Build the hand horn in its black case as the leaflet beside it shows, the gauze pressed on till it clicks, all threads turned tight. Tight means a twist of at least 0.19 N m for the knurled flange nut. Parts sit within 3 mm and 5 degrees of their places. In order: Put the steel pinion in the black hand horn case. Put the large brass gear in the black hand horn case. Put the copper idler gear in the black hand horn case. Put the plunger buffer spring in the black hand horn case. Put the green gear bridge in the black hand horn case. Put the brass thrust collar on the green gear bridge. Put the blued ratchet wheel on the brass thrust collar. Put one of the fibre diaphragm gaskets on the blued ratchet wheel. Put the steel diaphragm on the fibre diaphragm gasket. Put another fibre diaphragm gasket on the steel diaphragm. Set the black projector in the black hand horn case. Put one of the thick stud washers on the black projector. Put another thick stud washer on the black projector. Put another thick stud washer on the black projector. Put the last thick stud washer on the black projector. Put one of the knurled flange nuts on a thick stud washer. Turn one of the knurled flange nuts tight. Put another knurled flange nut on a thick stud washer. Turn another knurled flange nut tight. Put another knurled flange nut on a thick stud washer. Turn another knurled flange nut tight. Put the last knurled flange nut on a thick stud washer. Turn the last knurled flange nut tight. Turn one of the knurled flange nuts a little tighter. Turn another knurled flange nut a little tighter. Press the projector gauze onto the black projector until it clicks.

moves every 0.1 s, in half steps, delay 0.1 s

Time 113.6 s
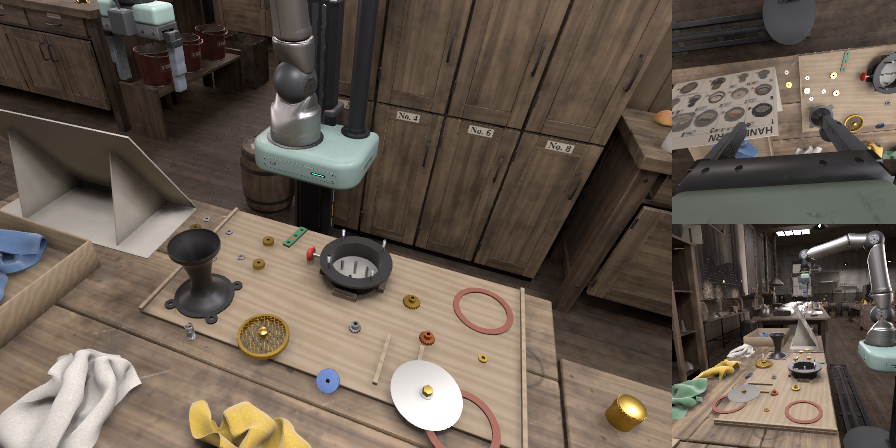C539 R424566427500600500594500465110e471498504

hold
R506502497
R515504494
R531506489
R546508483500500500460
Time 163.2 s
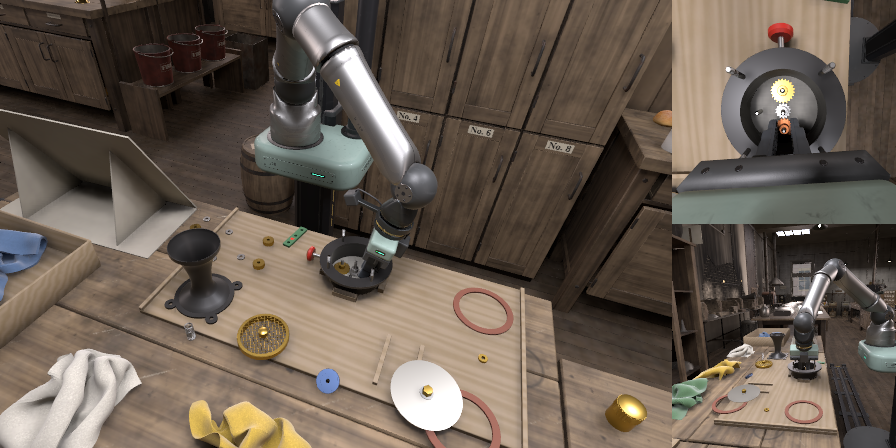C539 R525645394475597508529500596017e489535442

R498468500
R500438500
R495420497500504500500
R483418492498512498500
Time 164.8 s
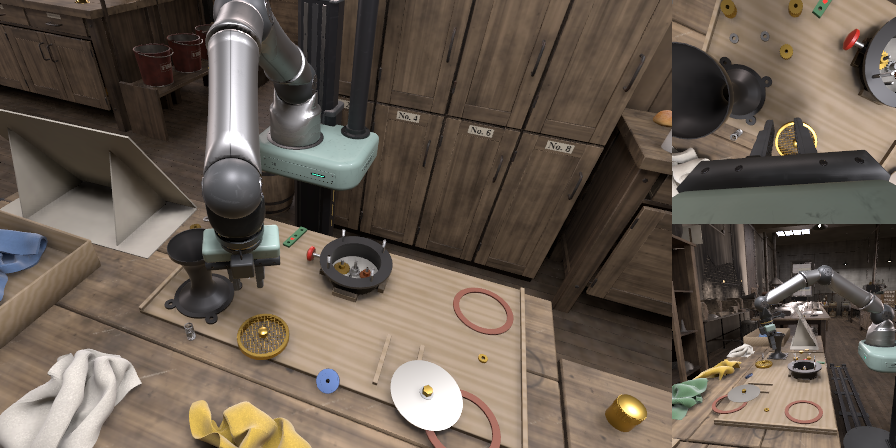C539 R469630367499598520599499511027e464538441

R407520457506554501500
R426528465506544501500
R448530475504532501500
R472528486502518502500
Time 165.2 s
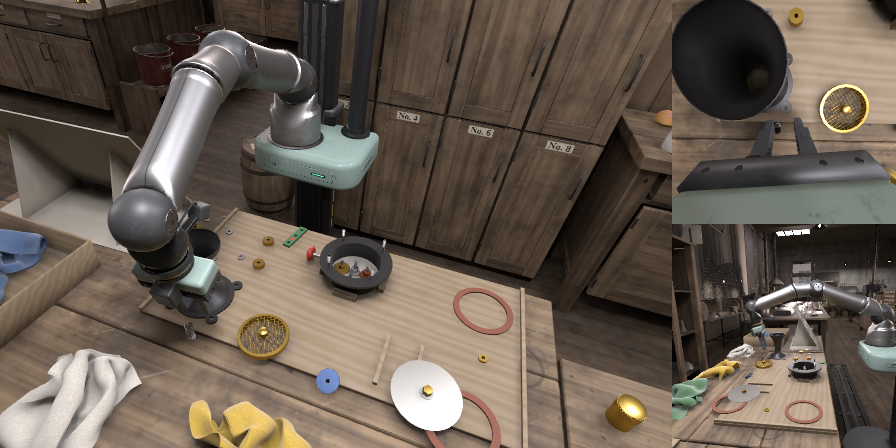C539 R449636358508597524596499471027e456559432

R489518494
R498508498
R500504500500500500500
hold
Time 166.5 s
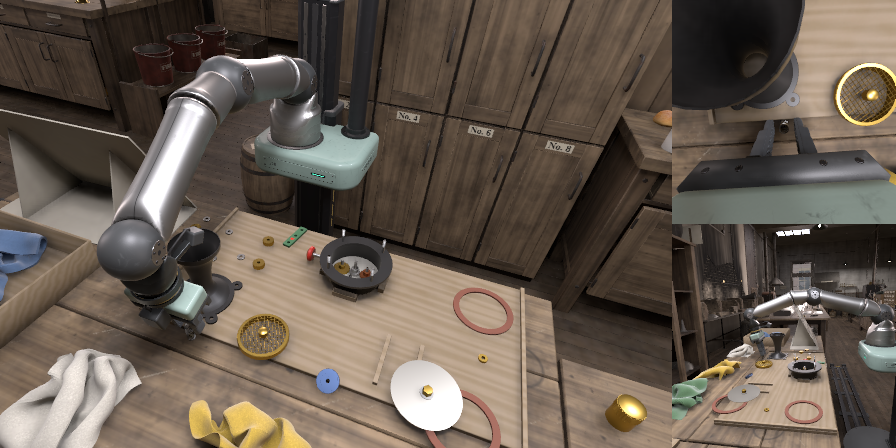C539 R448645357508597524595500468027e455566430

hold
hold
R500500500500500500472
hold
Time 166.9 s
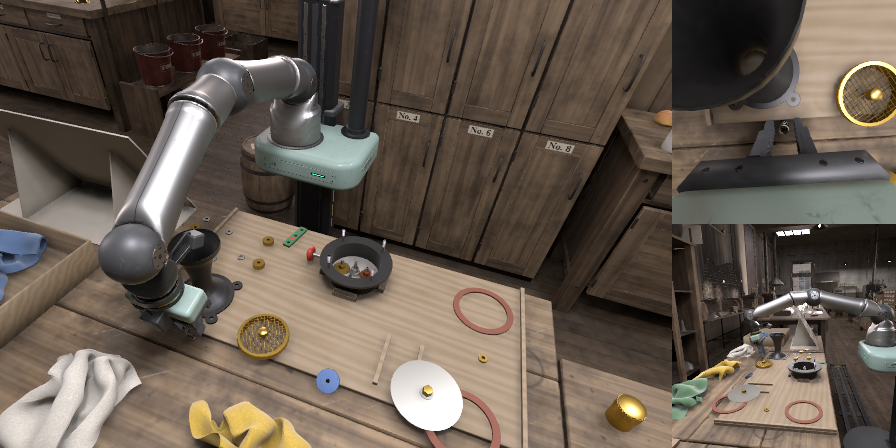C539 R448646357508597524595500468027e455566429

hold
hold
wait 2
R500486500
R502470502
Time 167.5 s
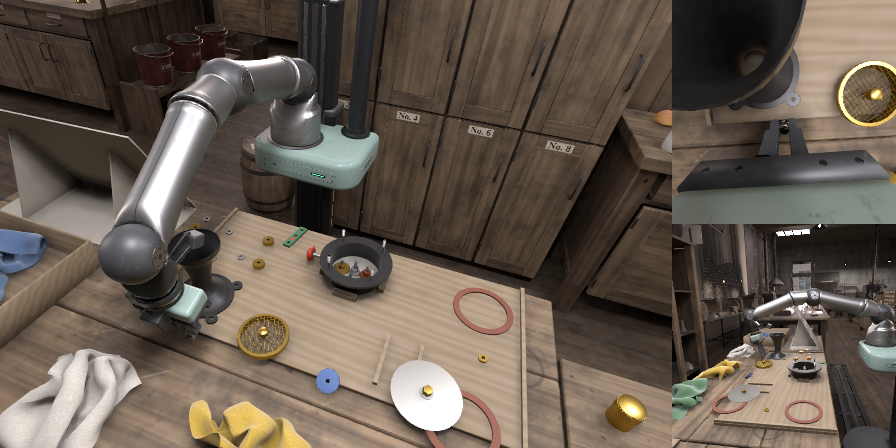C539 R448646357508597524595500468013e455566430

R518456509
R539450516e507446517
R569456528500502500500
R593470539
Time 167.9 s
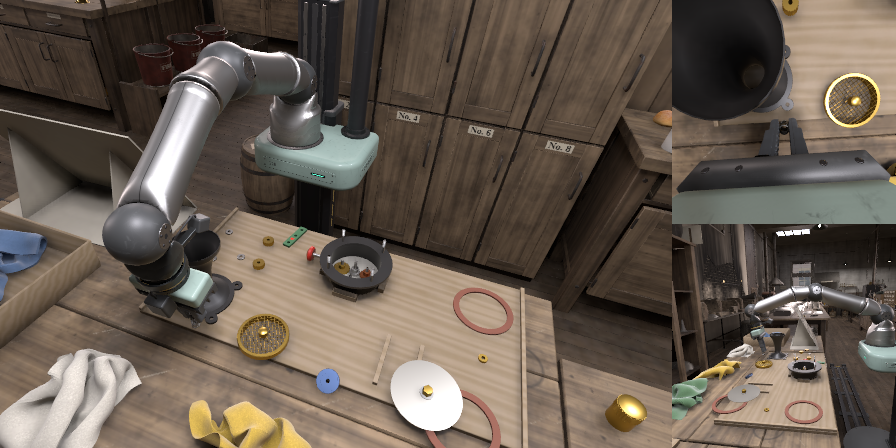C539 R452637359508597524595500468013e456558432

R610476546502502500500
R613478550
R613478550500502500500
R614478548500502500500
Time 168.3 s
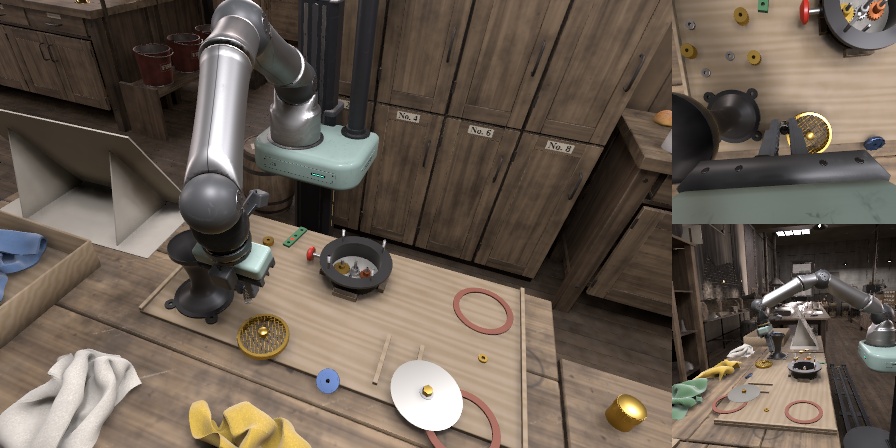C539 R478631370508597524594500466013e467538440

R614480548
R612482548502502498500
R608486548500504500500
R598494544
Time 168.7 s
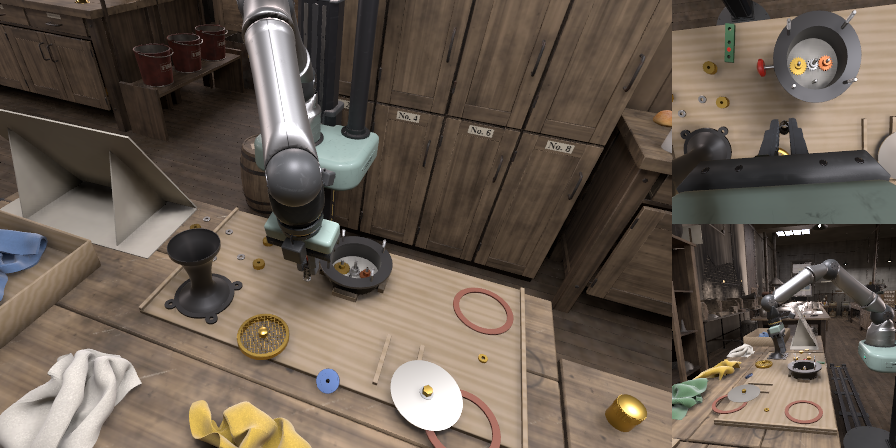C539 R500627379509597524594500465013e475532444

R574514537
R547532527
R523536517502502498500
R507528509
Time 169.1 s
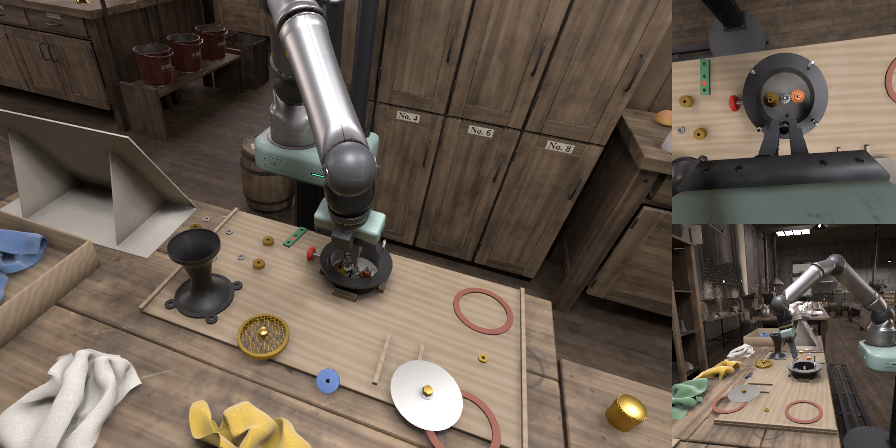C539 R518631388509597524593501464013e482529446

R501516504
hold
hold
hold
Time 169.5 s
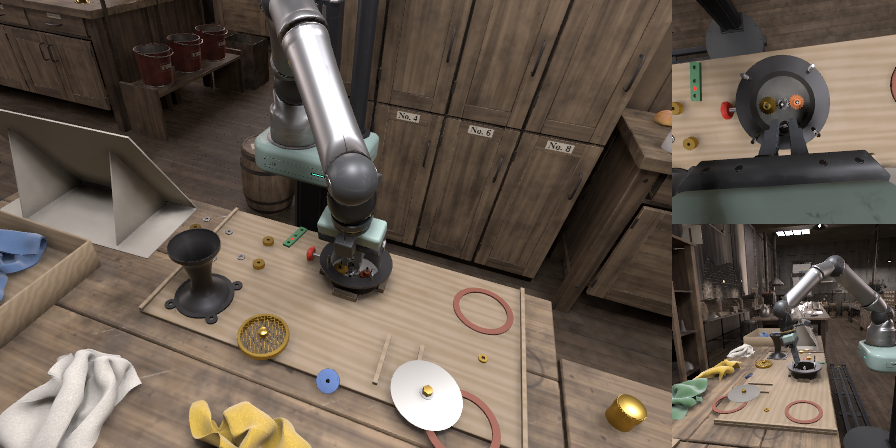C539 R518634389510597524593500463013e482530446

hold
R500502498
R500506498
R500508500
R500510502
R500512500
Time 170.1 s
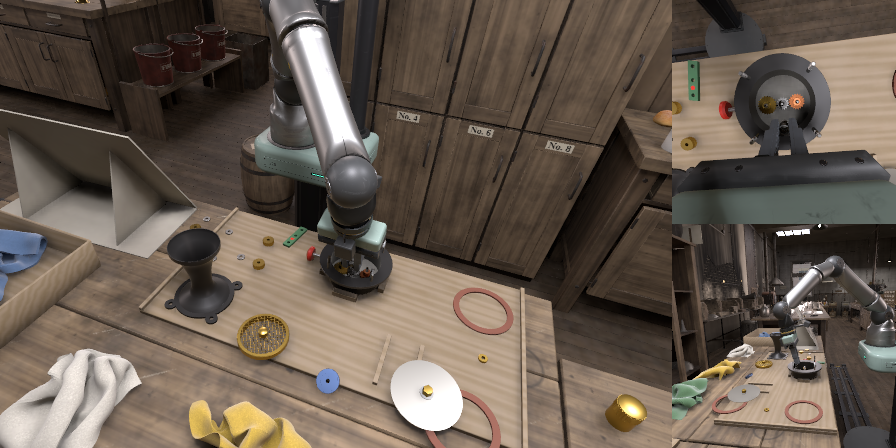C539 R518635389510597524593500463013e482531445

R500512500e493506495
R500510500
R500510500
R500510500
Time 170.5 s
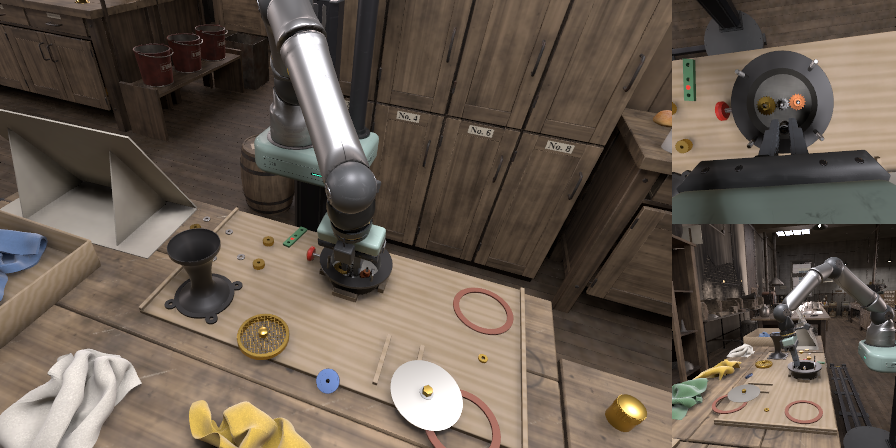C539 R518638389510596524593500463013e481532444

R500510500
R500510500
R500512500
R500512500
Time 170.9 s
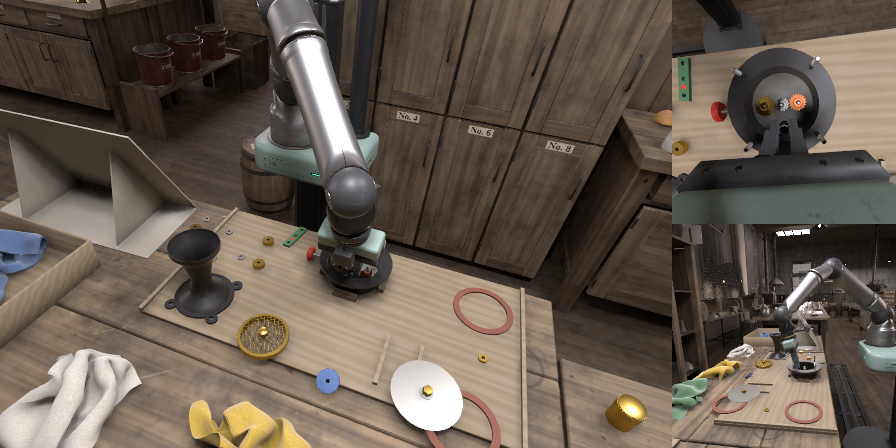C539 R518640389510597524593500463013e482533443

R500510500
R500506500
hold
R500504500
hold
hold
R500500500
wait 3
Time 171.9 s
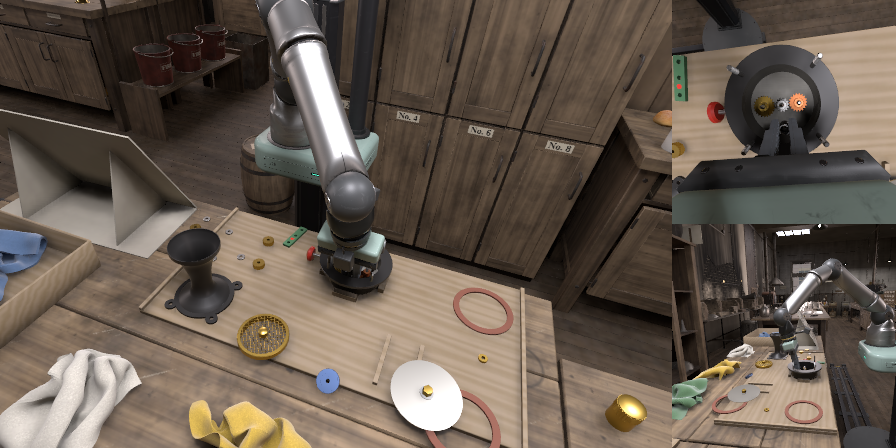C539 R518642389510597524593500463013e482534443

R500500500500500500510
R500500500500500500505
hold
hold
R500496500
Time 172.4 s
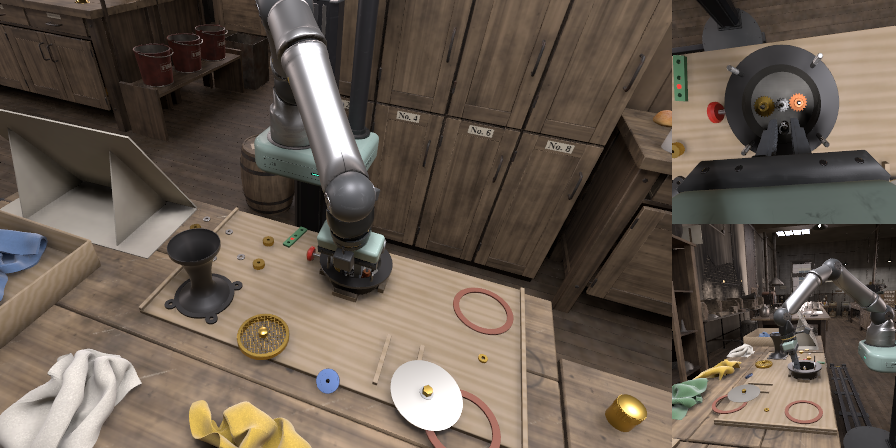C539 R518642389510597524593500463018e482534443

R500488500
R498474500
R495456505
R485452518500502500500
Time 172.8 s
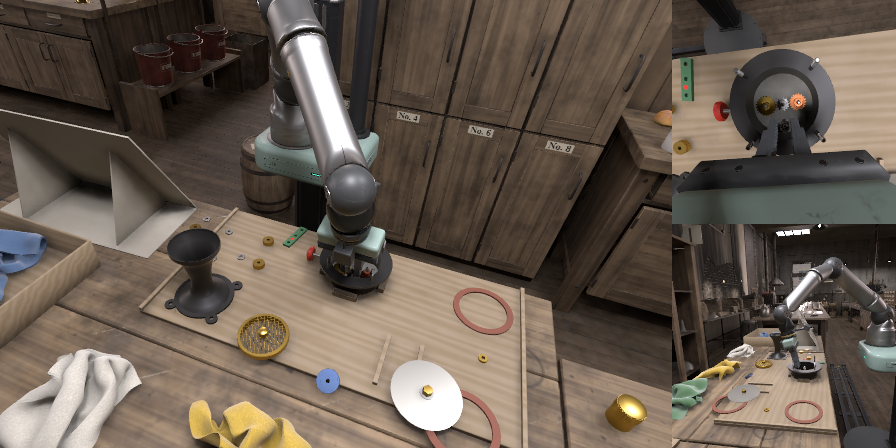C539 R518637389510597524593500463018e482532444

R466464542500506500500
R447484563500508500500
R433502579500510500500
R424514588500512500514
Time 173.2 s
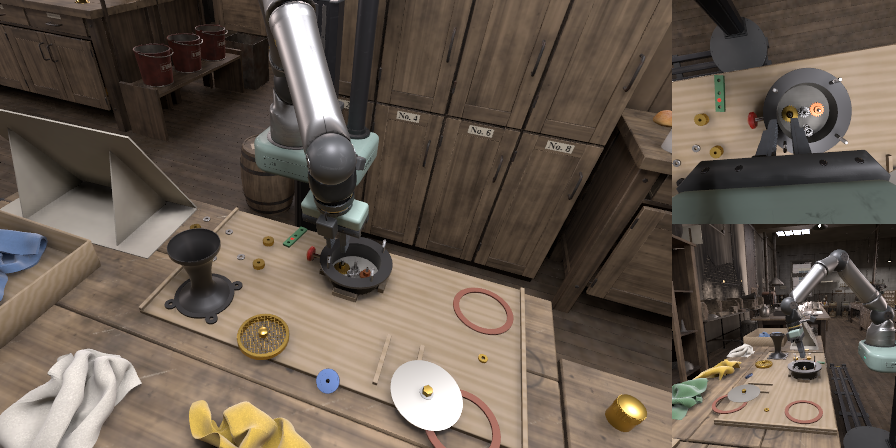C539 R509631400511597523591500459018e477522453

R423518590500512500500
R428520586500510500500
R440526572502508502500
R457530551502506502500
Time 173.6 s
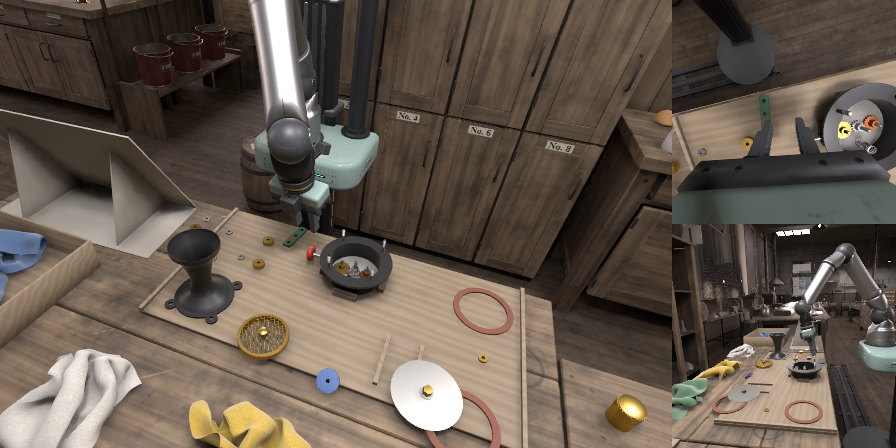C539 R491636421513597522587500451032e470512467

R478528528500504500500
R490520512500502500500
hold
hold
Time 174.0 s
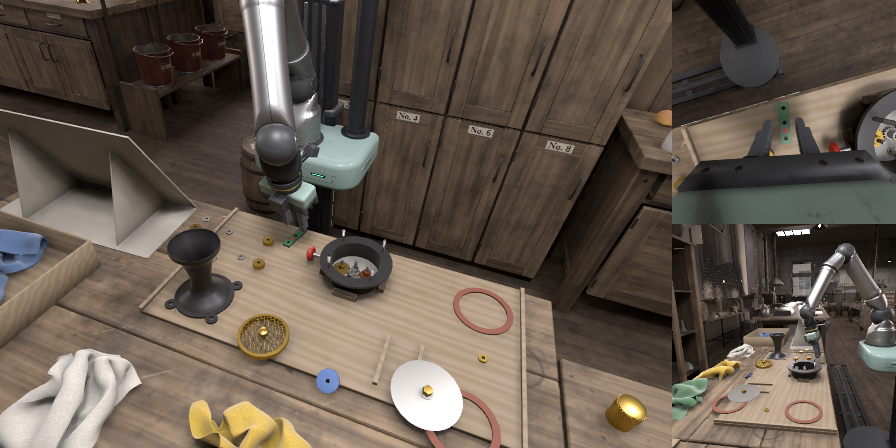C539 R488641425513597522586500449032e468513466

hold
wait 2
R500508500
R500516500
R500524500
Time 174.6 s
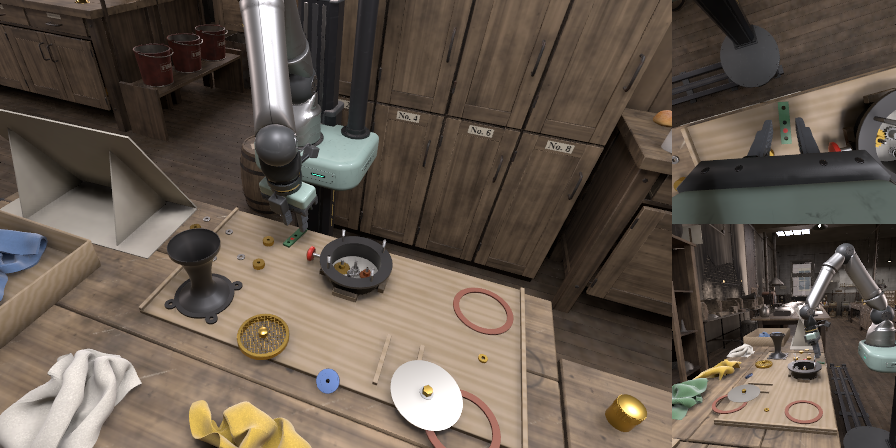C539 R488642425513597522586500449032e468514465

R500530500500498500500
R502528500
R502518500
R500508500
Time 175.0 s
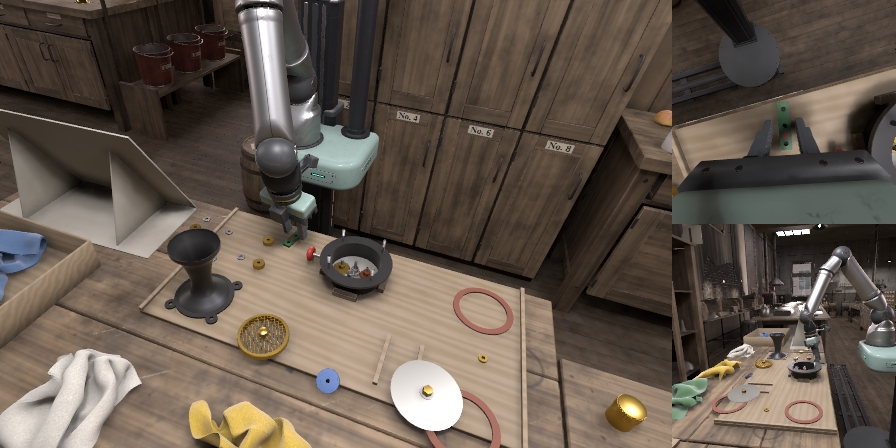C539 R488647425513597522586500450032e468516462

hold
hold
R500500500500500500468
hold
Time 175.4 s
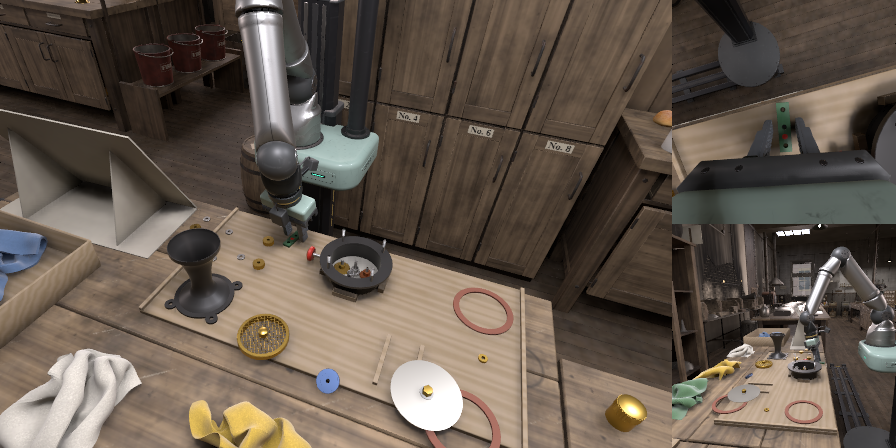C539 R488648425513597522586500450027e467517461

hold
hold
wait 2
R500484500
R500462500
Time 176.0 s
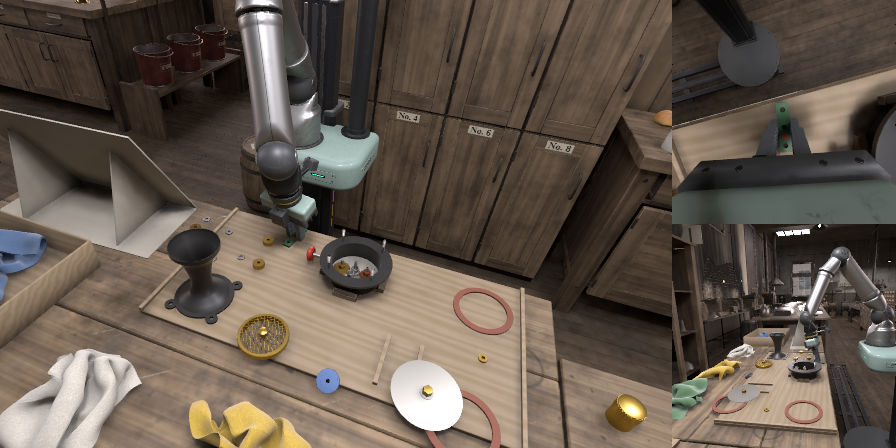C539 R488648425513597522586500450017e468517461

R502436500500502500500
R505416495500508500500
R520420483498522502500
R534438471497540505500
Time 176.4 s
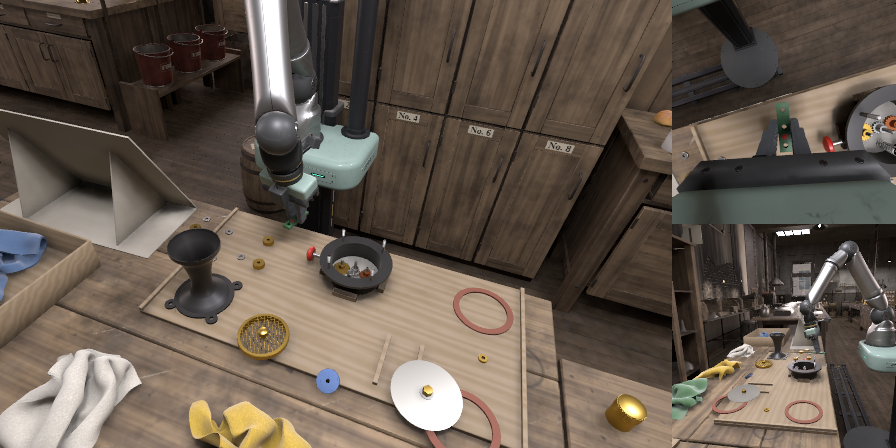C539 R489633424514597521584500445017e469510470

R550462456497558505500
R560480444497574505500
R568488439496582503500
R570490441496582501500
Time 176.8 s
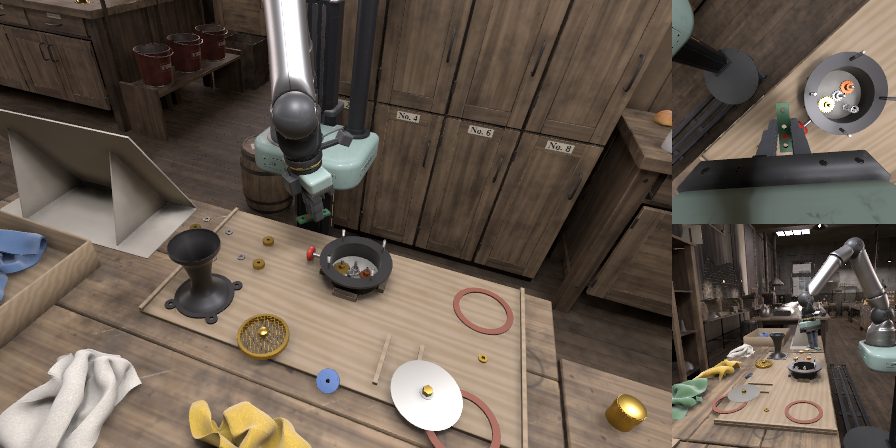C539 R503625411518598509541501409017e477508473

R570490441497582496500
R568492441497580494500
R557506449499570492500
R545524461499556492500e518516473
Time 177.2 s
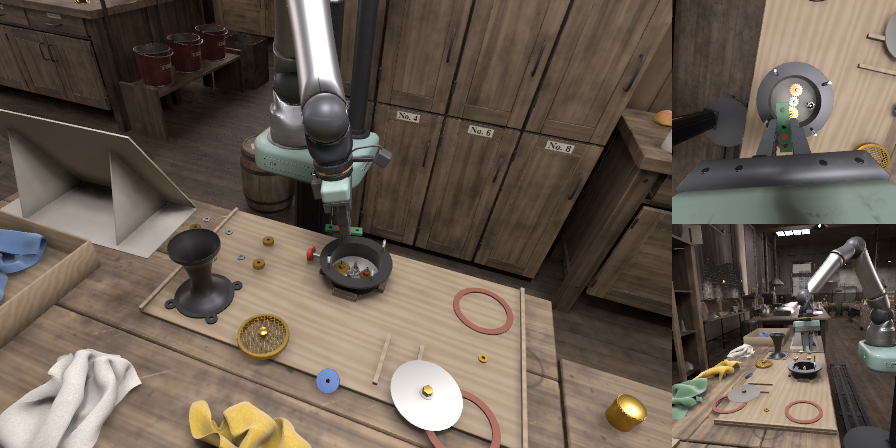C539 R516623400522597497489500401017e483509471

R526544474499536494500
R512558488500516498500
R503552495500506500500
R500536500
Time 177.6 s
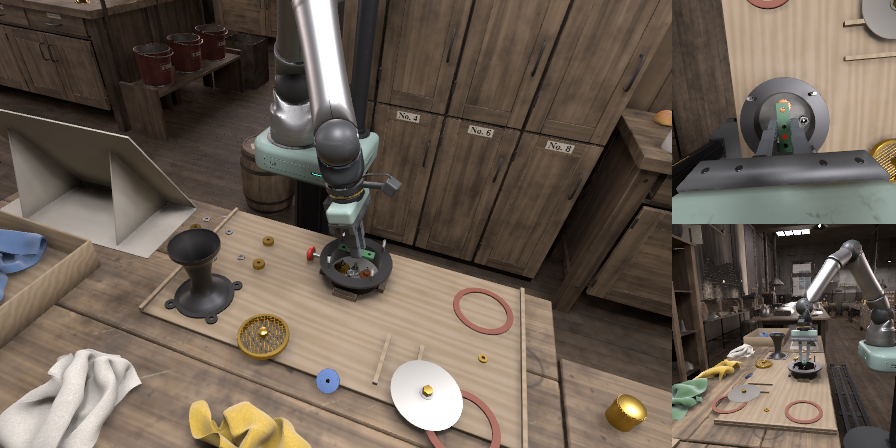C539 R521634395524597492466500406017e487514463

R500516502
hold
R500500500
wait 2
R500502500
R500506500
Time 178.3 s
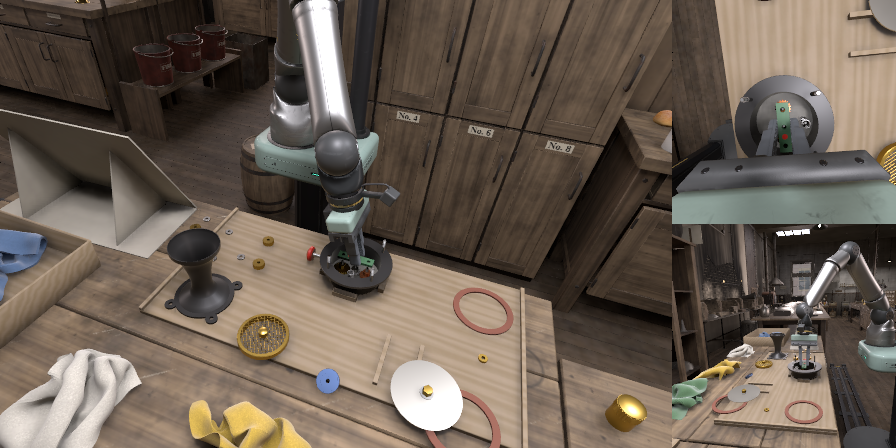C539 R521637395524597492466500406017e487516461

R500508500
R500510500
R500510500
R500510500
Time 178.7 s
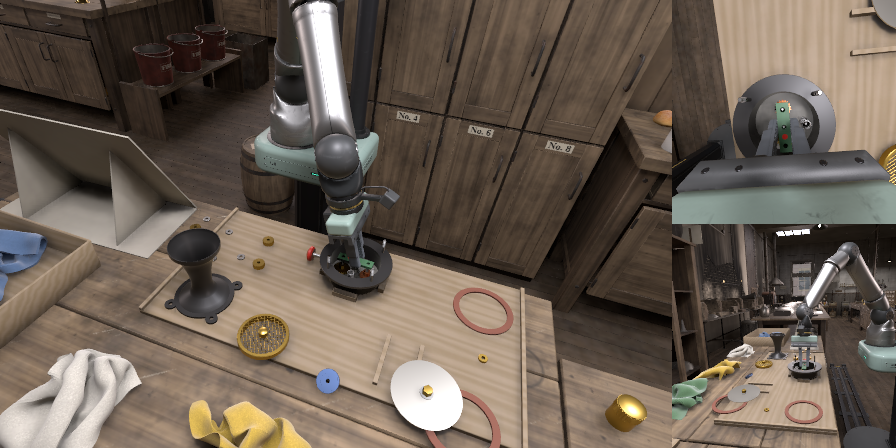C539 R521639395524597492466500406017e487517459

R500510500
R500512500
R500510500
R500510500
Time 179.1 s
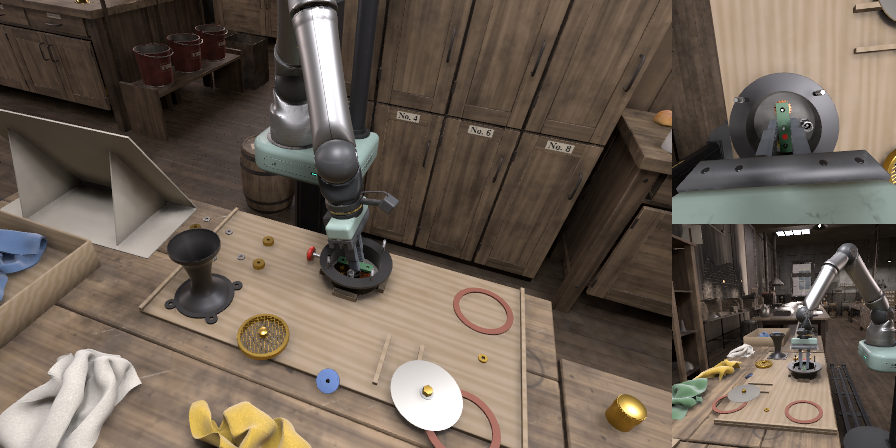C539 R521642395524597492466500406017e487518458

R500508500
hold
hold
R500500500
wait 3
R500500500500500500510
R500500500500500500508
hold
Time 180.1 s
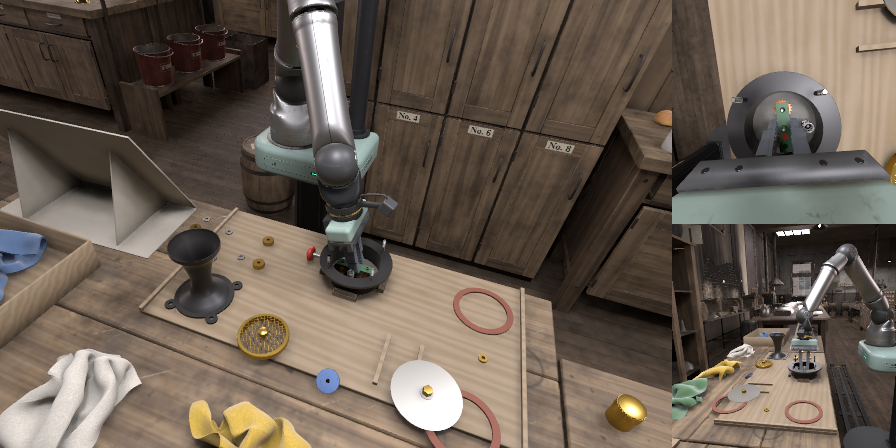C539 R521642395524597492466500406017e487518458

hold
hold
hold
R500496500
R500488500
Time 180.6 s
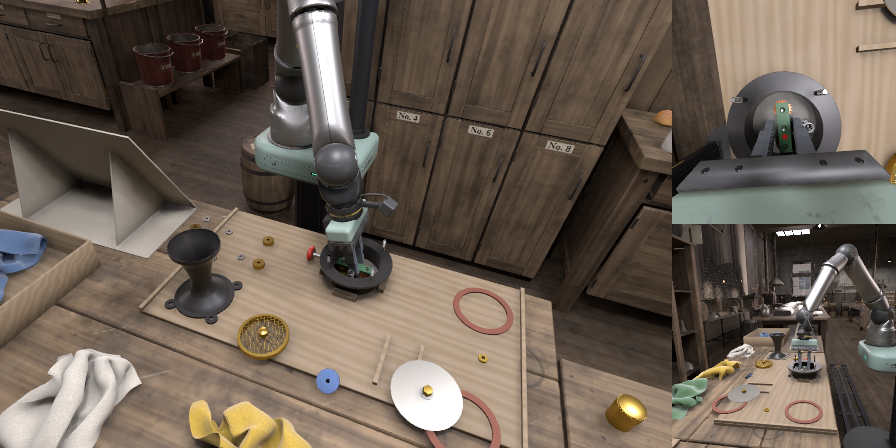C539 R521642395524597492466500406025e487518458

R500470500
R502446498
R511432490500500498500
R529438475
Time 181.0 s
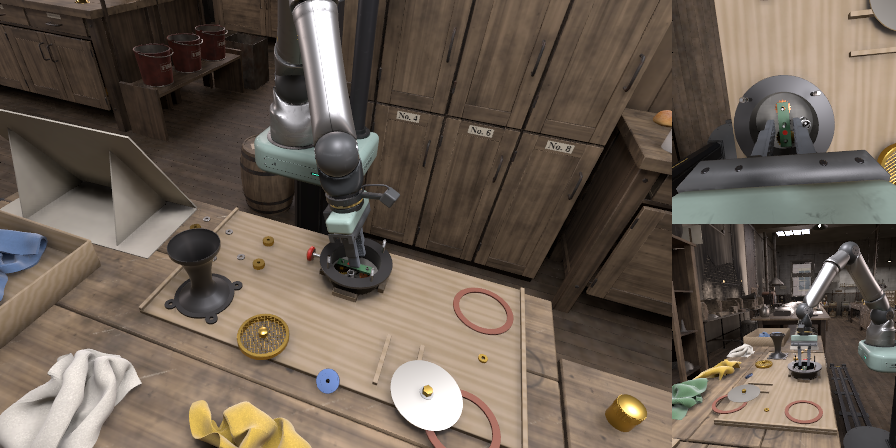C539 R521635395524597491466500406025e487515462

R548456456500498498500
R567480437499496496500
R580496427497496494505
R585502422497496492500
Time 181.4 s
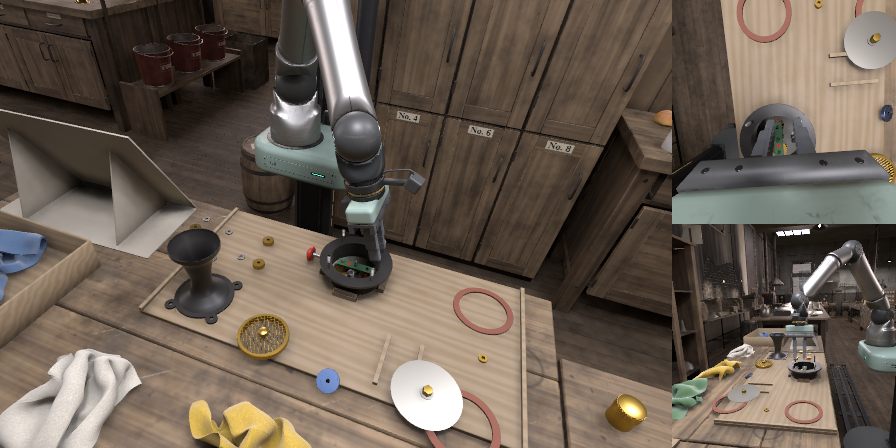C539 R531625386526596491467500405025e491517460

R586504424497496492500
R583504423497498494500
R585504422497498494500
R585504422497496494500
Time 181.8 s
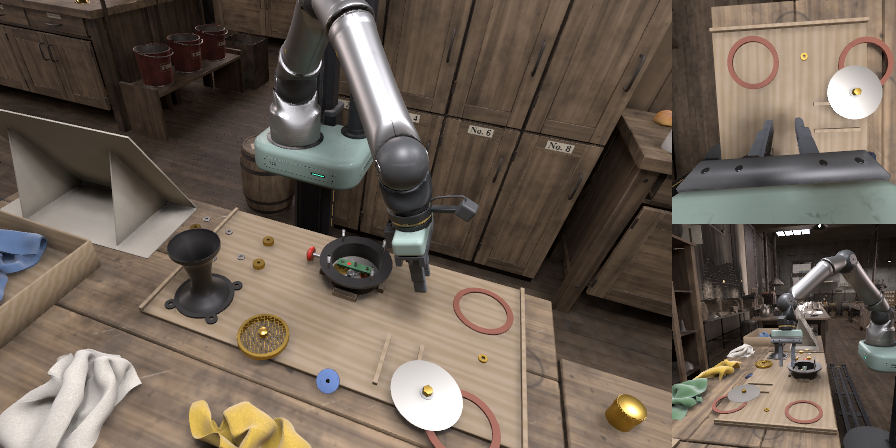C539 R553626367531595491470500405030e503534446

R580510425497496494500
R571524437497498494500
R562538452497498494500
R548552469
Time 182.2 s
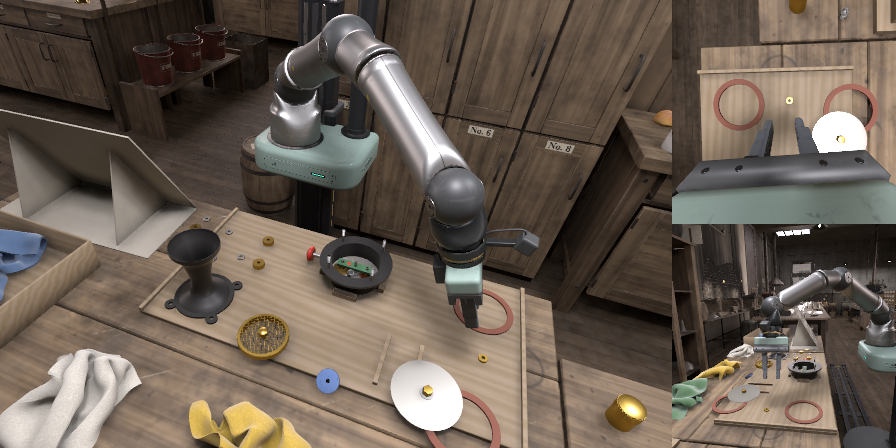C539 R568629353535593491472501404030e511550438

R534554483
R521544489
R511528494
hold
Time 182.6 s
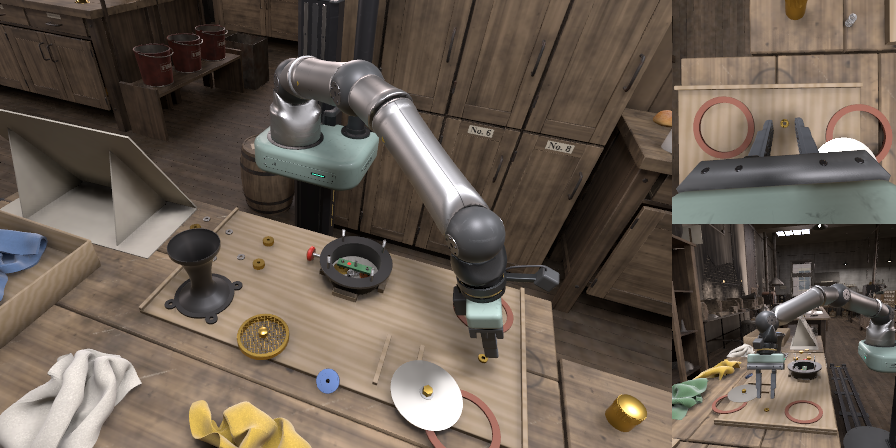C539 R576639348536593490473500404030e516565434

hold
R500500500
hold
hold
hold
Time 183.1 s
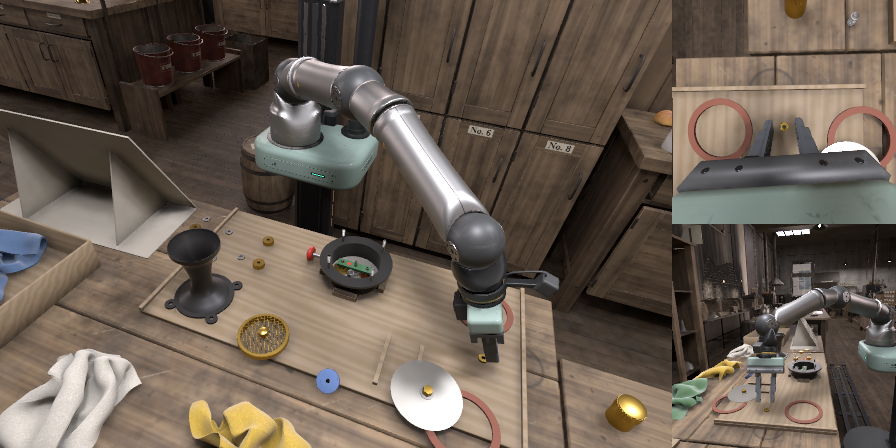C539 R577641348536593490473500404030e517567433

R500506500
R500516500
R500526500
R500530502
R500526500
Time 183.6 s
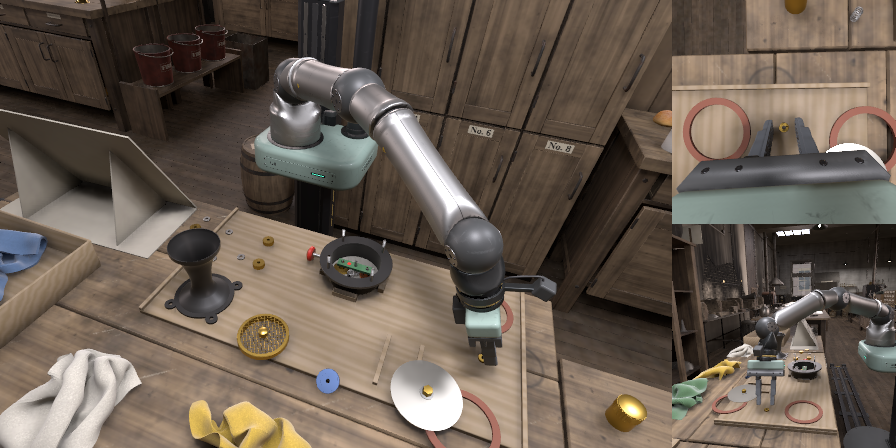C539 R577644348536593490473500404030e517568433

R500518500
hold
hold
R500500500
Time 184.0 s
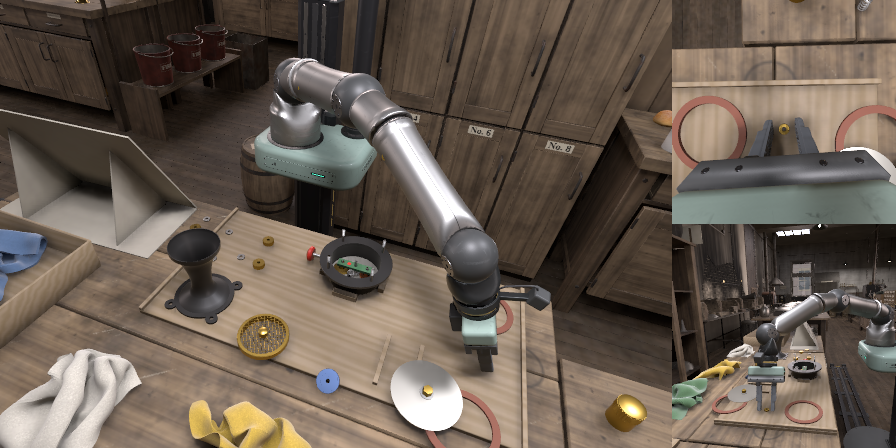C539 R577648348536593490473500404030e517570433

R500502500500500500470
hold
hold
hold
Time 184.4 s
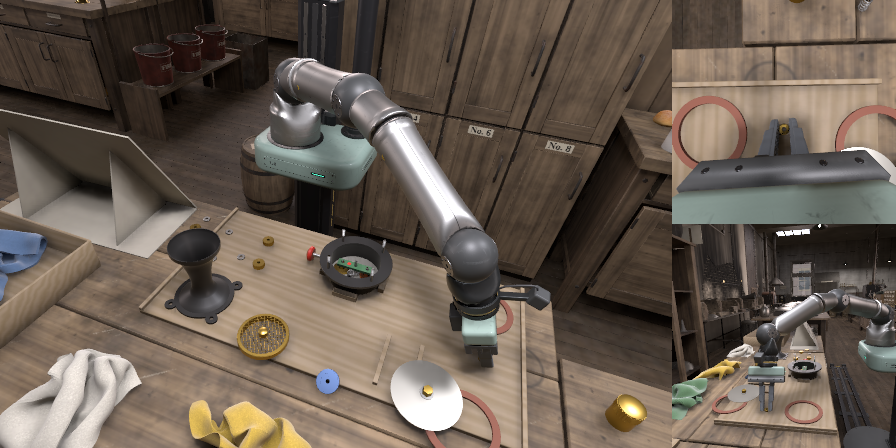C539 R577648348536593490473500404014e517570433

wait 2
R496490503
R489478508
R471464525
R452458542500498500500
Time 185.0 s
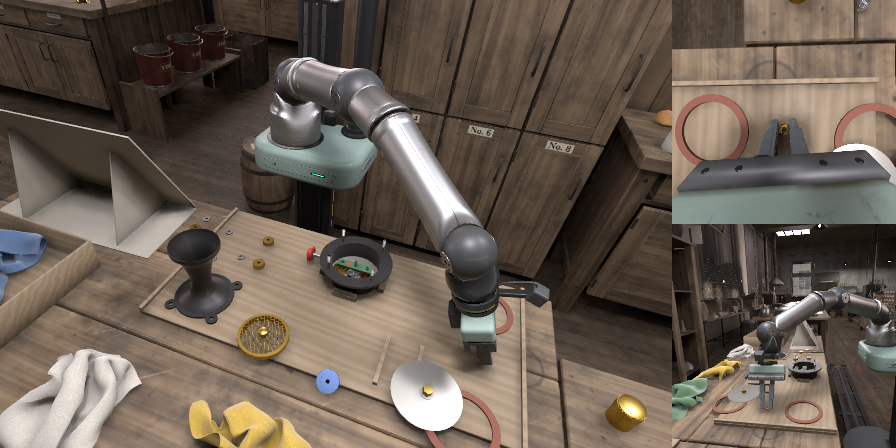C539 R576646349536593490473500404014e516566433

R432456559e442388529
R418462571502496500500
R412466576
R411466578502496502500
